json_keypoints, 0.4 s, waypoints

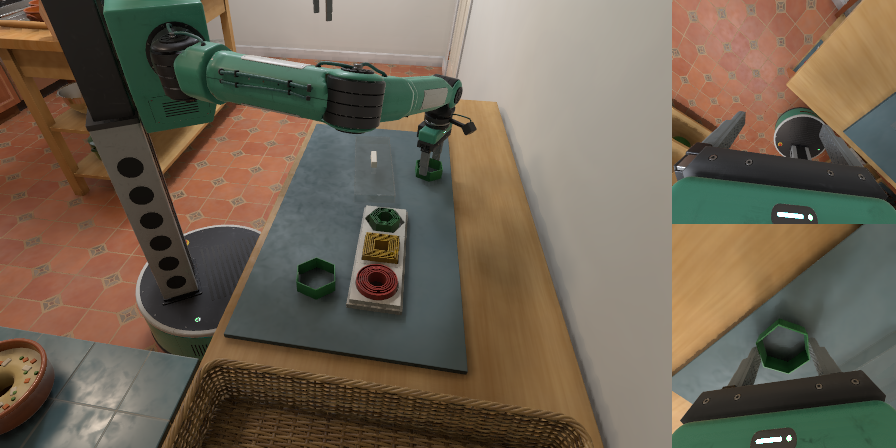R 647 -397 844, 0 -1 -100, -85 -52 1, 69. L 602 293 1080, 0 0 -100, 0 -100 0, 110. Base. Camera 42 -1161 1448, 29 69 -66, 92 -39 0
{"right": {"points": [647.0, -396.2, 964.1, 684.6, -373.6, 843.9, 608.9, -420.1, 844.3]}, "left": {"points": [602.3, 293.1, 1200.1, 602.1, 228.0, 1080.1, 602.1, 358.0, 1080.0]}, "base": [0.0, 0.0, 0.000]}

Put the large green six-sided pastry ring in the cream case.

{"right": {"points": [647.3, -396.0, 969.8, 682.3, -375.0, 849.5, 611.5, -418.4, 850.0]}, "left": {"points": [602.3, 293.2, 1200.1, 602.0, 228.1, 1080.2, 602.0, 358.1, 1080.1]}}
